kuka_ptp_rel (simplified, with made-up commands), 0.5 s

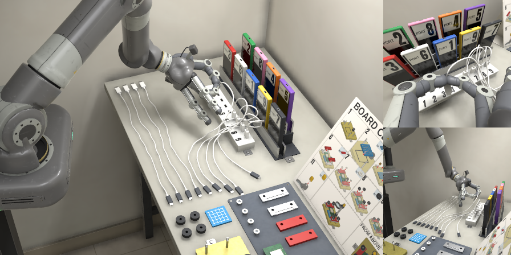R joints -38 54 24 107 89 -80 93, 575 420 111, 88 -5 -48, -15 -97 -17, 0, tips 0 -11 158, 30 127 155, 0 7 161, -30 126 155. Torso joints 843. Base. Camera 361 -1024 1251, 7 74 -67, 100 -9 1

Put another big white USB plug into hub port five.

PTP_REL {A1 -1.49, A2 6.39, A3 -8.76, A4 2.32, A5 -15.76, A6 -11.46, A7 8.04}
